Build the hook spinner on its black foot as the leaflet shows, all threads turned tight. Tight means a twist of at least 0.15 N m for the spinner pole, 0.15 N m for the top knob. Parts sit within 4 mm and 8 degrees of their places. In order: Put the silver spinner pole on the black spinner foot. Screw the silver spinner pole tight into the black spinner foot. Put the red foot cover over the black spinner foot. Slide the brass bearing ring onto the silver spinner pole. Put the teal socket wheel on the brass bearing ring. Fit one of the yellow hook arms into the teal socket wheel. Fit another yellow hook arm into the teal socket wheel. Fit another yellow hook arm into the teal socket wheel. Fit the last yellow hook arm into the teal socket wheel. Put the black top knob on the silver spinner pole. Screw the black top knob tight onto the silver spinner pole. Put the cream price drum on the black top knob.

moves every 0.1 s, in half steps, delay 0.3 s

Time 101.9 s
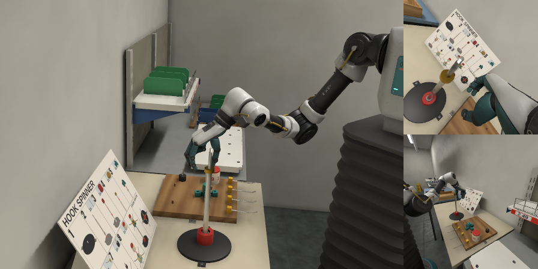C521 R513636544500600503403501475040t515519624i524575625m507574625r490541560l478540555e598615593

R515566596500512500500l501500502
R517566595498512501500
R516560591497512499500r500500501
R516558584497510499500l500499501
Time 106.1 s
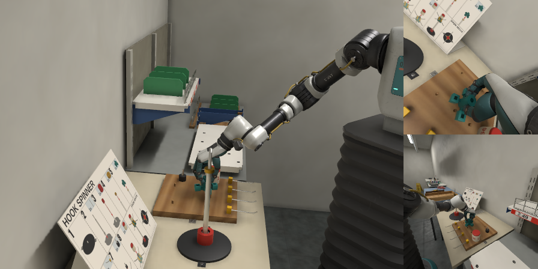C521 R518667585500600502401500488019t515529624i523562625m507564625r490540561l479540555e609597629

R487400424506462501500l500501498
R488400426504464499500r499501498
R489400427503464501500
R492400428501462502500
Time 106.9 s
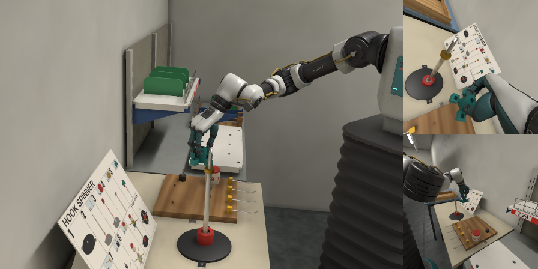C521 R512626554495600509422501438018t515530624i524561625m507564625r490542556l478542551e588585626

R508410417495450496500
R519426412494444495500
R528448410495442493500
R526482431497454492500
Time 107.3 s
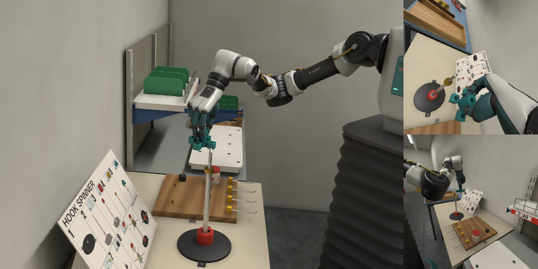C521 R512605538494600504447500415018t515530624i524561625m507564625r490542556l478542551e578591611

R519510458498472494500
R511512485501488497500
R506502498t503521493i499490497m499488495r500501499
Rt502517495i499492498m499490496
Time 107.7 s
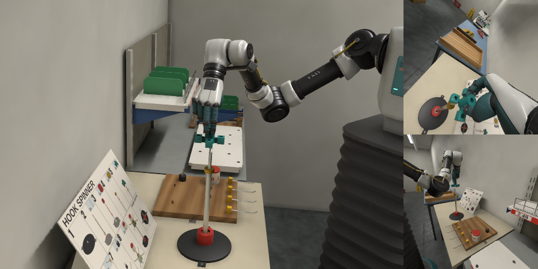C521 R517598521499600500481500402018t515530624i524561625m507564625r490542556l478542551e571596586

hold
R503498498498502501500r500501500
R504500499498510504500
R506502501499516506500
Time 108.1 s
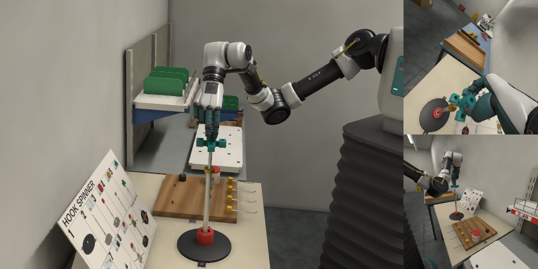C521 R518599521500600500484500401018t515530624i524562625m506564625r490543556l478542551e571597583

R506502501499512506500
R506502501
R503502501
R502502499
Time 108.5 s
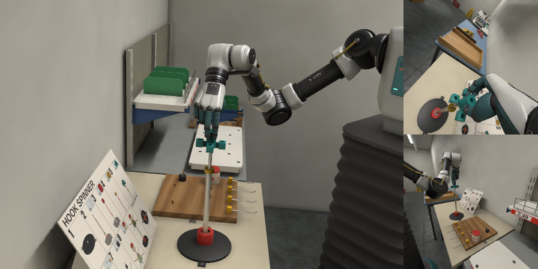C521 R518600521497600499477499403018t515529624i524562625m506564625r490543556l478542551e573598585

R502504499
R503506498
R504508499
R504508499
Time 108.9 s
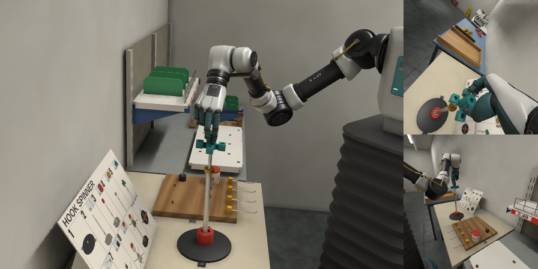C521 R518602521496600499476498403018t515529624i524562625m506564625r490543556l478542551e574599586

R502506499
R502506499
R502496499t502519494i498491497m499489495
Rt502521493i498490496m499488494
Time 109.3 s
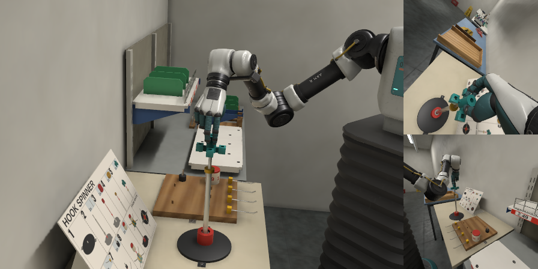C521 R518604521496600499476498403018t515529624i524561625m506564625r490543556l478542551e575600586

hold
Rm500489495
hold
hold
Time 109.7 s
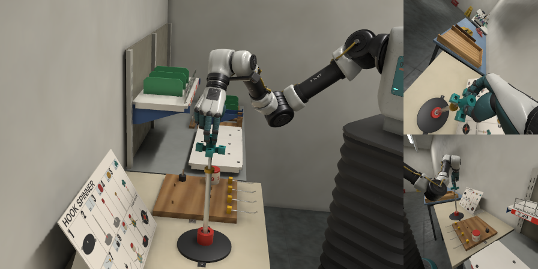C521 R518604521496600499476498403018t515529624i524561625m505563625r490543556l478542551e575600586

Rt501519494i499492497m500490496
R503496498502496499500t501517495i499493498m500491497
R504496495503494498500m500491496
R504500495504494499500
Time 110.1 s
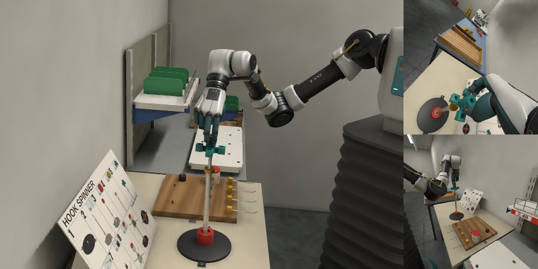C521 R518604521496600499476498403018t515529624i524561625m506563625r490543556l478542551e575600586

R505504497
R504506499
R503508501
R503508501
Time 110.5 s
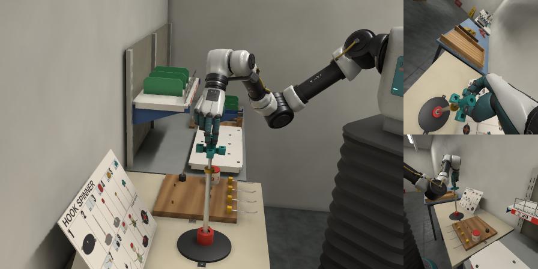C521 R518605520497600501480501402018t515529624i524561625m506564625r490543556l478542551e574600584

R503508501
R503508498
R503506498
R503506498
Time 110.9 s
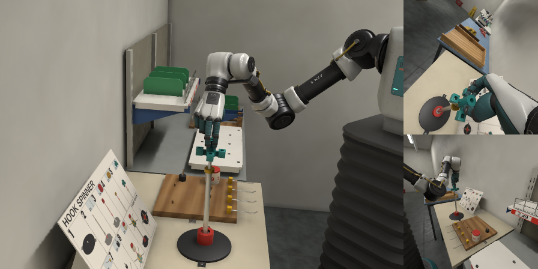C521 R518607521497600501480501402018t515529624i524561625m506564625r490543556l478542551e575601584

R503508501
R503508501
R502508499
R503508498
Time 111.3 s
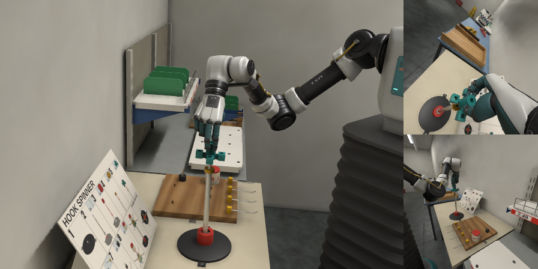C521 R518609520497600501480501402018t515529624i524561625m506564625r490543556l478542551e576602584

R503508498
R504506499
R503506501
R503508501
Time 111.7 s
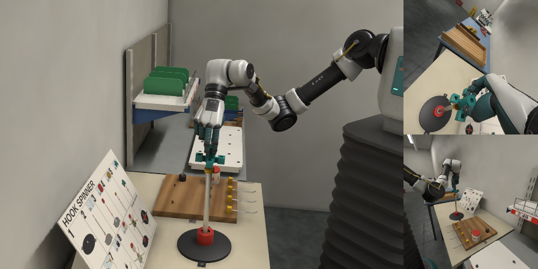C521 R518612520497600501480501402018t515529624i524561625m506564625r490543556l478542551e577603584

R503508498
R503508498
R504508499
R504508499
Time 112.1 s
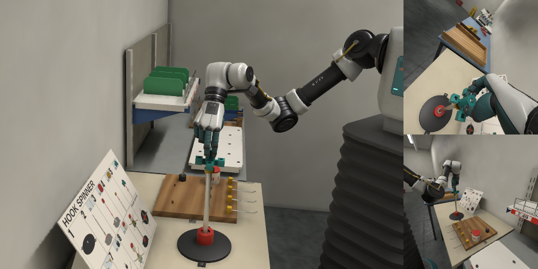C521 R518614521497600501480501402018t514529624i524561625m506564625r490543556l478542551e578604584

R502506499
R502504499
R504500499500500500500
Rt502519494i498491497m500489496
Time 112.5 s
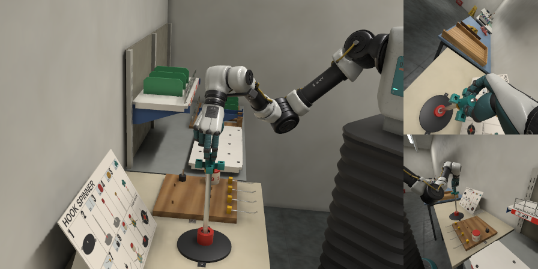C521 R518617520497600501480501402018t514529624i524561625m506564625r490543556l478542551e579605584

Rt503522493i498490497m500488495
Rt503521493
Rt501510498i499496499m499495498
R502496499t500499500i500501500m499500500
